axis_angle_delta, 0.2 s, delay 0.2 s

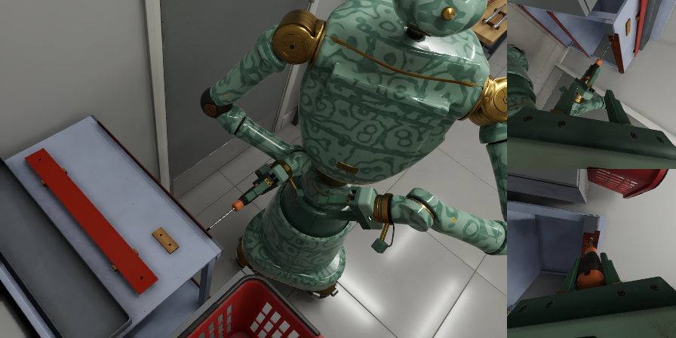R 311 -233 909, 89 -45 1, 16 34 93, 33. L 334 -34 1036, -4 -80 -60, 7 -60 80, 50. Base. Camera 870 -167 1838, -58 -7 -81, -31 94 14

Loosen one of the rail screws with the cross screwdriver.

right position: -0.5 0.1 0.1; rotation: 0.91 -0.42 0.01 30.5; gripper: 0.0
left position: 0.1 0.0 0.0
base: 0.0 0.0 0.0
